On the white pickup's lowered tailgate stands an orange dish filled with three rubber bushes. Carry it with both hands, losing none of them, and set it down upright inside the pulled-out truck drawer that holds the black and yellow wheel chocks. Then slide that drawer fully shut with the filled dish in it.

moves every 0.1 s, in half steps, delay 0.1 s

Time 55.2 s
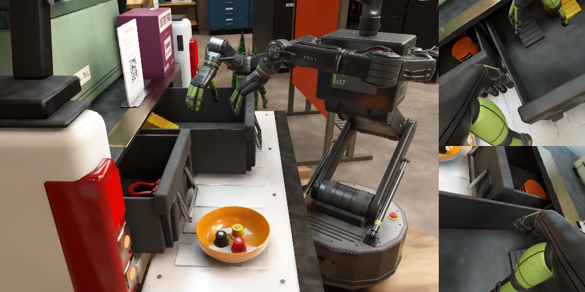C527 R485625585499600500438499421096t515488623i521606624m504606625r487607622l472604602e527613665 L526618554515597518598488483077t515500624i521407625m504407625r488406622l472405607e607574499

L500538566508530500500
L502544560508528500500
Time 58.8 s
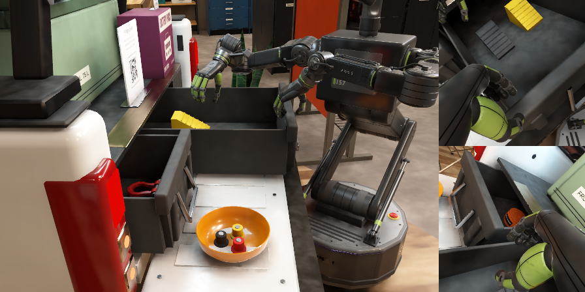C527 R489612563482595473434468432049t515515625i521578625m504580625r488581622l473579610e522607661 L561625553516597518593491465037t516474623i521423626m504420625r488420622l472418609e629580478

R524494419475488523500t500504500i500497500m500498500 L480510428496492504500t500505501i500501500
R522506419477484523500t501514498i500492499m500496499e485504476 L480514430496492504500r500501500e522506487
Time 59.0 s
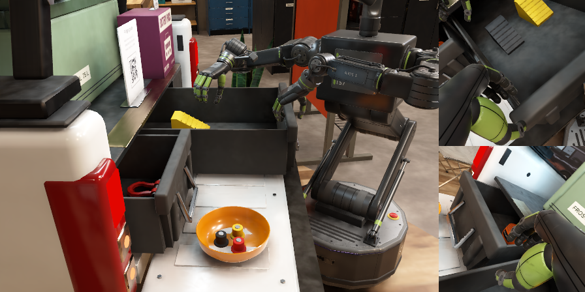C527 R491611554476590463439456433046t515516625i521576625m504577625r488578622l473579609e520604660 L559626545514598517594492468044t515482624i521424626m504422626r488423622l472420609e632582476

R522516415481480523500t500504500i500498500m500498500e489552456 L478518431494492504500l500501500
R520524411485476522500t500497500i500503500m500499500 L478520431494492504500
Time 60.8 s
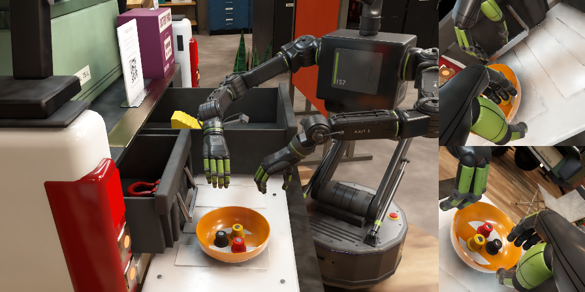C527 R499653487502598480514480403044t515517624i521576625m504576625r488577622l473579609e513613590 L536656482500600505600500492044t515483625i521424626m504423626r488423622l472421609e635600476

R516536482534494499500 L482532438494494504500e476516517
R518532488532496499500 L484528442494494504500
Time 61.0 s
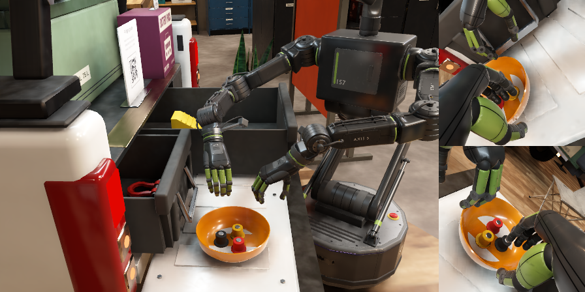C527 R500657485505600493517492402044t515517624i521576625m504576625r488577622l473579609e516611581 L534660475499600503600501494044t515483625i521424626m504423626r488423622l472421609e632602478

R518526496528498501500 L487520450496494504500
R516518498520500503500 L491516462
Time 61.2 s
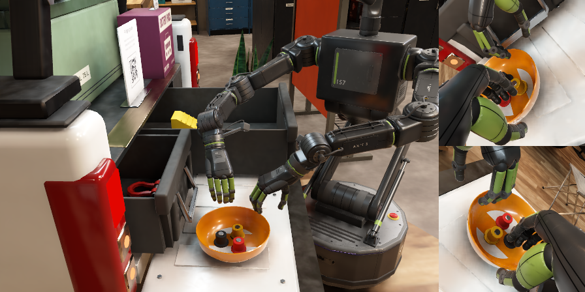C527 R502661485505600505519503402044t515517624i521576625m504576625r488577622l473579609e519610575 L532663468497600502600503496044t515483625i521424626m504423626r488423622l472421609e630604480

R512514500514502504500 L493510472496498502500
R508508502510502502500 L496506484
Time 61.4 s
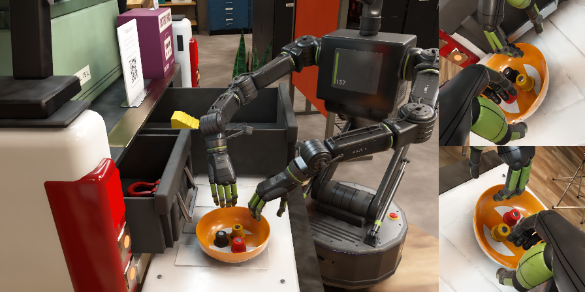C527 R504663485504599511518510402044t515517624i521576625m504576625r488577622l473579609e520609572 L530665465497600501600503497044t515483625i521424626m504423626r488423622l472421609e628605482

hold
hold
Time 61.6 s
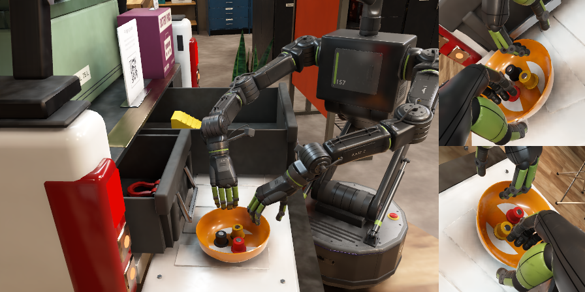C527 R504664485504599515518514403044t515517624i521576625m504576625r488577622l473579609e521609571 L530665463496600500600504498044t515483625i521424626m504423626r488423622l472421609e627605482

hold
hold
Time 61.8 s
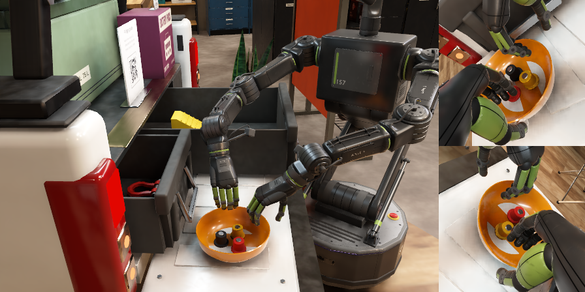C527 R504664485504599515518514403044t515517624i521576625m504576625r488577622l473579609e521609571 L530665463496600500600504498044t515483625i521424626m504423626r488423622l472421609e627605482

hold
R502496500 L504494502
hold
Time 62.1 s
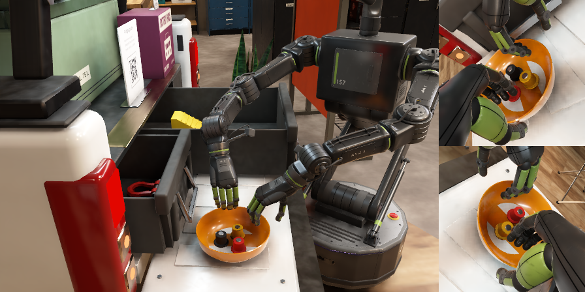C527 R504664485504599515518514403044t515517624i521576625m504576625r488577622l473579609e521609571 L530665463496600500600504498044t515483625i521424626m504423626r488423622l472421609e627605482

R504496502
hold
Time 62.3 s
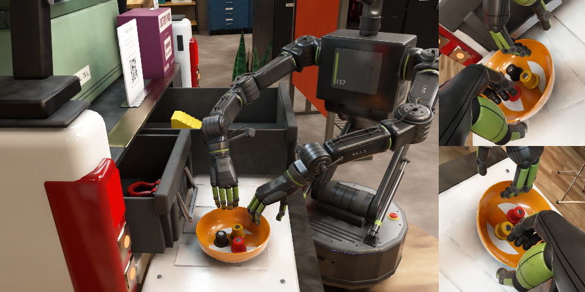C527 R504664485504599515518514403044t515517624i521576625m504576625r488577622l473579609e521609571 L530665463496600500600504498044t515483625i521424626m504423626r488423622l472421609e627605482

hold
R498518500t500505500i500495500m500495500r500495500l500493501 L500518502t500495500i500505500m500506500r500505500l500504500
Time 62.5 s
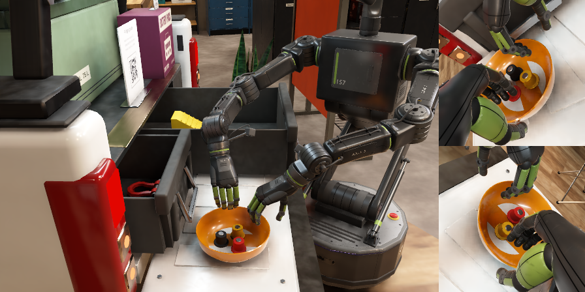C527 R504664485504599515518514403044t515517624i521576625m504576625r488577622l473579609e521609571 L530665463496600500600504498044t515483625i521424626m504423626r488423622l472421609e627605482

R496538502 L498540502
R498548504m500495500r500495500l500495500 L502550502t500495500i500505500m500505500r500505500l500504500
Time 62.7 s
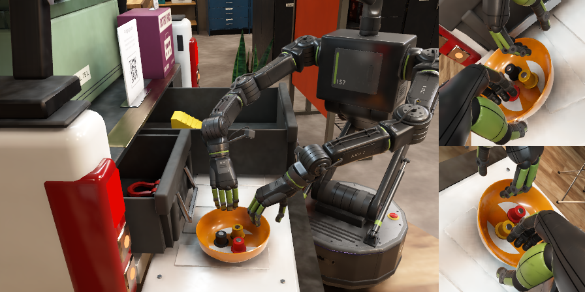C527 R504668485504599515518514403037t515521624i521573625m504572625r488573622l473574609e522610570 L530669463496600500600504498036t515479625i521428626m504428626r488427622l472424609e626607484

R500544506t500503500m500499500r500497500 L508546500t500492498i500504499m500502499l500503500
R502534512t501513498i500494499m500497499 L514534500t500499500i500501500m500501500
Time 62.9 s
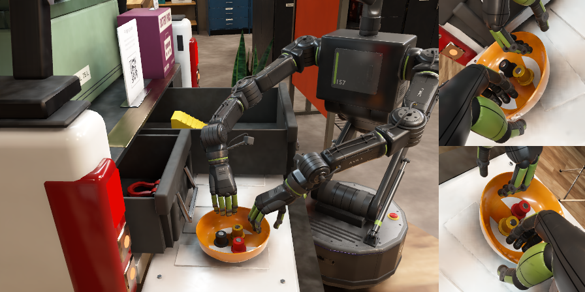C527 R503673485504599515518514403034t515522624i521572625m504571625r488571622l473572609e523612570 L530675463496600500600504498031t515476624i521430625m504430625r488429622l472426609e625610485

R500522516t500503500i500498500m500499500 L516520502
R507508522500498502500t500510498i500494499m500496499 L522508507
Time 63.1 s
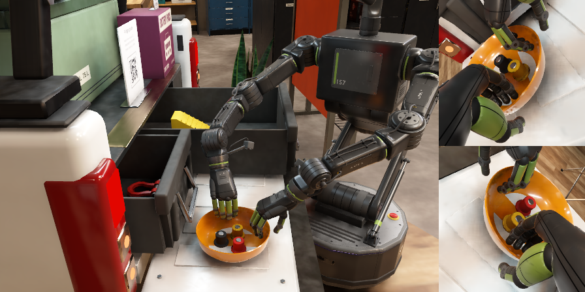C527 R503676487504599515518514403024t516529623i521568625m504569625r488571622l473572609e523614571 L532677463496600500600504498031t515476624i521430625m504430625r488429622l472427609e627612485

R517500526502498502500t499494501i500502501m500501501 L528500515
R527498531506496500500 L535496523e545492471
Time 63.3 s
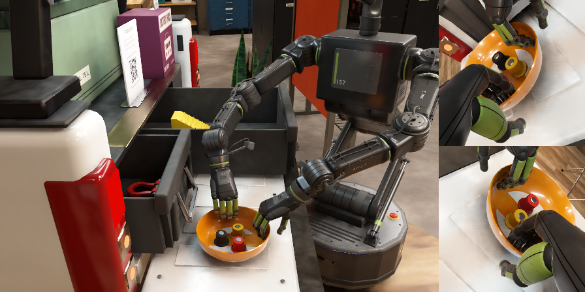C527 R505676490503599515518514403023t515531623i521569625m504568625r488571622l473572609e521615575 L534678465496600500600504498032t515477625i521430626m504430626r488429622l473427609e631612482

R535498535506496500500 L541496529502502500500e549488471
R545498545508496502500 L549498539
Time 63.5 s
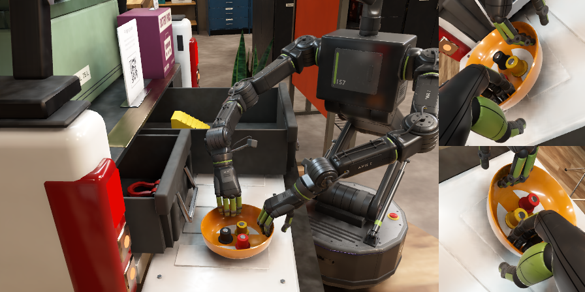C527 R508676493503598517520516403031t515524624i521571626m504570626r488571622l473572609e519616579 L538677468496600500600504497032t515477625i521429626m504430626r488429622l473426609e636611479

R553498551510494502500 L557498549502502500500t500499500l499502500
R557498553510492502500m500499499e481500543 L561498552502502498500
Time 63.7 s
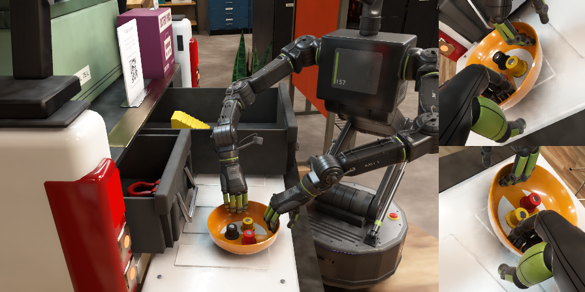C527 R514676498502598521522520404033t515524624i521572626m504571626r488571622l473572609e517617585 L544678473496600501600504496032t515477625i521429626m504430626r488429622l473427609e643610476

R555498553510494502500i500498499e483498538 L561498550502502498500i500501500
R549498547508496502500e487498530 L553498545502502498500
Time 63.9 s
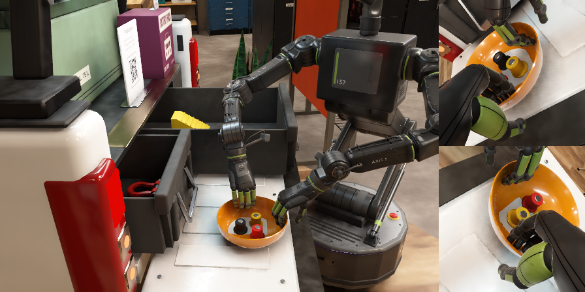C527 R520676504500597524524523406032t515524624i521571626m504571625r488570622l473572609e515617589 L551677479497600501600504495031t515476625i521430626m504430626r488429622l473427609e650609473

R541498537508496500500i500498499m500499500 L543498537502502500500l499502499
R529498527506496500500i500498500 L533498527
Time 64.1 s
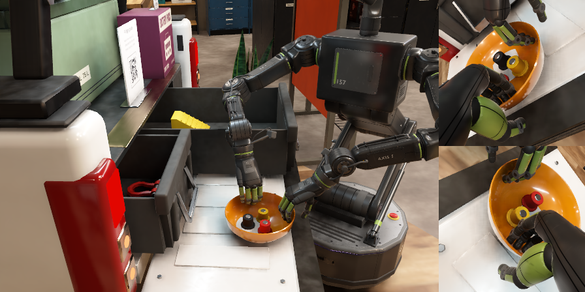C527 R524676508499596526525526407032t515524624i521570625m504570625r488570622l473572609e514617592 L556677482497600501600504495031t515476625i521430626m504430626r488429622l472428609e654609472

R520498517504496500500i500499500 L522498517502502498500
R508498506502494500500 L508496506500504496500
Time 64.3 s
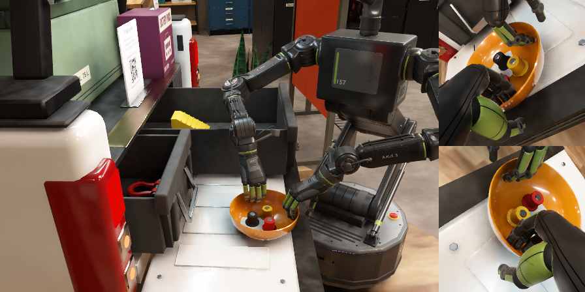C527 R527676510498596528526527407032t515524624i521570625m504570625r488570622l473572609e513617593 L558677484497600502600503494031t515476625i521430626m504430626r488429622l472428608e656609472

R496498496498490500500 L496496496500506496500l500501500
R488498488496486500500 L488494490502508496500
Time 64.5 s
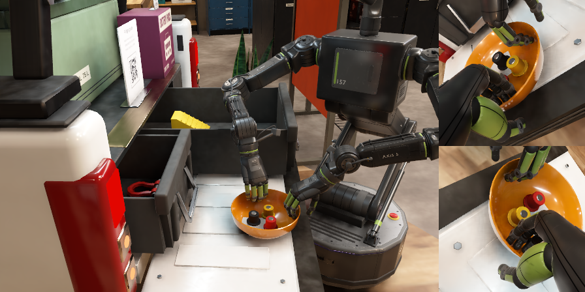C527 R526676510497596527530527408031t515524624i521569625m504570625r488570622l473572609e514617593 L558677484499600502600502492031t515476625i521430626m504430626r488429622l472428608e655608472

R484498484494480500500 L484492486502512494500l500500501
R481496480490474500500i500501500 L484492484502514492500l500499501
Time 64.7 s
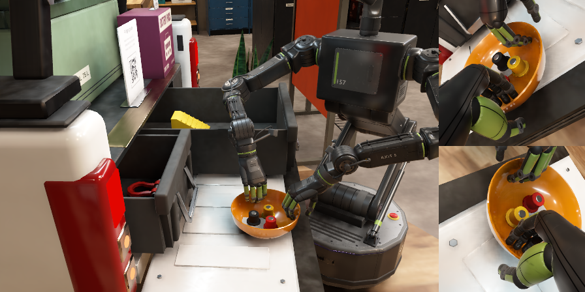C527 R524676508496597525536525410031t515524624i521569625m504570625r488570622l473572609e514617591 L556677482501600503599499488031t515476625i521430626m504430626r488429622l472429609e652608472

R477498481490470502500 L486492482502516492500
R476498483490470500500 L488494482500518492500
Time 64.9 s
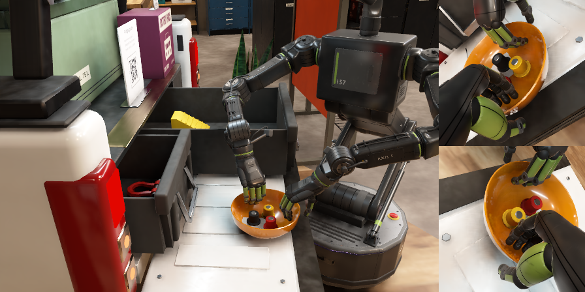C527 R522676506492598521546522414031t515524624i521570625m504570625r488570622l473572609e515617589 L555676481504600503598496482031t515476625i521430626m504430626r488429622l472428609e649607473

R476496485490470498500 L492496482500520490500
R476496485490468498500 L492496482500518490500
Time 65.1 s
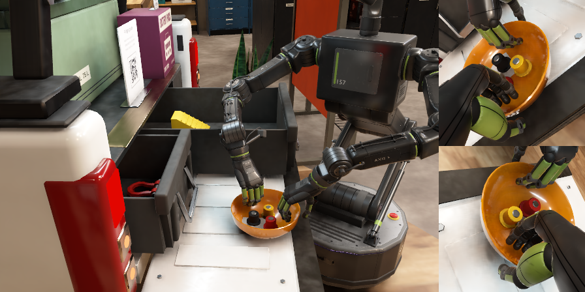C527 R519676504491598516555518419031t515524624i521570625m504570625r488570622l473572609e515617588 L554676479508600503596493474031t515476625i521430626m504430626r488429622l472428609e645608474

R478496483488468498500 L492496482500518490500
R478498483490470498500 L494498484500518490500
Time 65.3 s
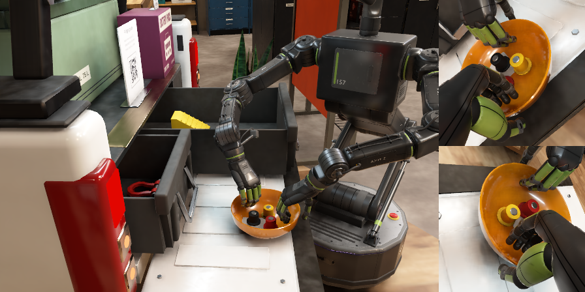C527 R516676502490599511565515426031t515524624i521570625m504570625r488570622l473572609e517617585 L553676477512599502594489468031t515476625i521430626m504430626r488429622l472428609e641608476

R479498481492470498500 L494498484498518490500
R481496480492470498500 L494498484498516492500
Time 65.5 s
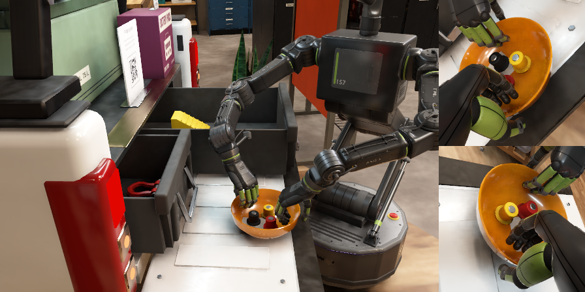C527 R514676499490599507573512433031t515524624i521570625m504570625r488570622l473572609e518617581 L552676475516599501591485461031t515476625i521430626m504430626r488429622l472428609e637608477

R486498482492474496500 L494496486498514494500
R488498486494480496500 L494496490498512494500
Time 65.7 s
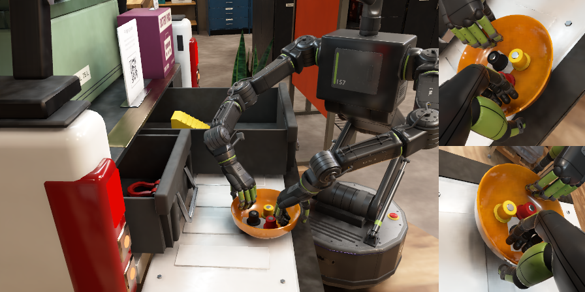C527 R512676497491600503580509440031t515524624i521570625m504570625r488570622l473572609e521616576 L551676473518598499589483457031t515476625i521430626m504430626r488429622l472428609e633607479

R494496490496484498500 L496498494498510494500
R498496496
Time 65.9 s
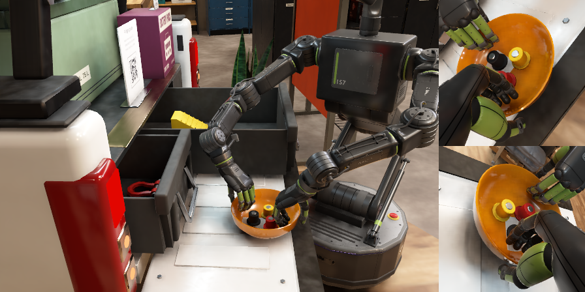C527 R511676496493600501584507445031t515524624i521570625m504570625r488570622l473572609e522615573 L551676472520598498586481453031t515476625i521430626m504430626r488429622l472428609e630607481

R500496498
hold
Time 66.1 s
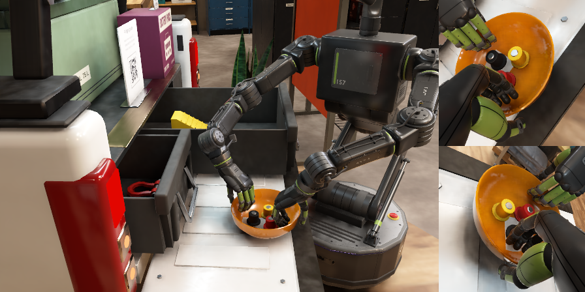C527 R511676496492600500584507446031t515524624i521570625m504570625r488570622l473572609e523614572 L551676472521598498586480453031t515476625i521430626m504430626r488429622l472428609e630607481

hold
R502504504t500505500i500496500m500495500r500495500l500495500 L500502502t500494500i500506500m500506500r500505500l500505500
